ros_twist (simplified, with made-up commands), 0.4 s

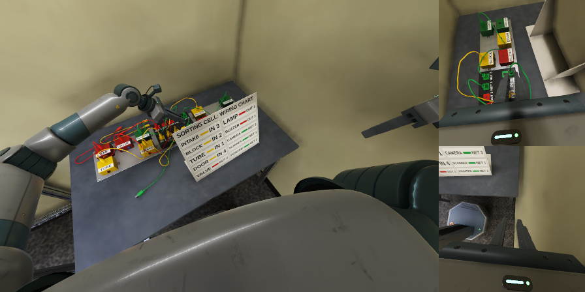R 228 -584 1146, 25 2 -97, 8 -100 0, 28. L 662 -2 961, 10 -58 -81, -98 -19 1, 13. Base. Head -19 58. Camera 119 -25 1525, 49 -17 -85, -33 -95 0

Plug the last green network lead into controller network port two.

right_twist: {linear: {x: -0.001, y: 0.001, z: 0.000}, angular: {x: 0.00, y: 0.00, z: 0.00}}
right_gripper: {position: 0.028}
left_twist: {linear: {x: 0.059, y: -0.051, z: -0.107}, angular: {x: 0.00, y: 0.00, z: 0.00}}
left_gripper: {position: 0.007}
cmd_vel: {linear: {x: 0.000, y: 0.000}, angular: {z: 0.000}}
head: {pan: 0.00, tilt: 0.00}
